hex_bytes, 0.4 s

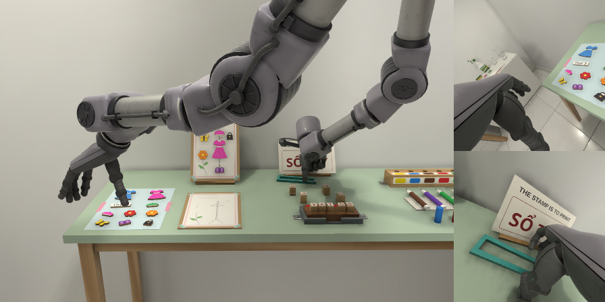R 265 462 1162, 0 100 3, 39 -3 92, 28, tips 16 16 109, 24 76 110, 5 44 74, -11 40 66, -27 38 60. L -277 327 728, 0 100 0, 93 0 -37, 96, tips 15 12 123, 26 -105 124, 5 -106 125, -16 -106 122, -40 -102 103. Base. Camera 477, -1 30 95, 100 2 0

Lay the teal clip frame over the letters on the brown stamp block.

8117E383B8177F0800B06800800800800800800800800800800800800800800800800800800800800800000800800800800800800800800800800800800800800800800800800
